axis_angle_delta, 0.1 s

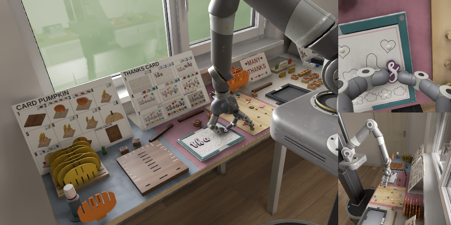R 475 53 20, -1 -8 -100, -17 -98 8, 11, tips 0 -20 158, 30 112 167, 0 14 160, -30 111 167. Base. Camera -277 681 701, 78 -37 -51, -48 -87 -10

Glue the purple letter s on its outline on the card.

position: 0.0 0.0 -0.4; rotation: -0.63 0.02 0.77 0.4; gripper: 0.7; thumb: 0.0 0.1 -0.1; index: 0.0 0.3 -0.2; middle: 0.0 -0.2 -0.1; ring: 0.0 0.2 -0.1
base: 0.0 0.0 0.0
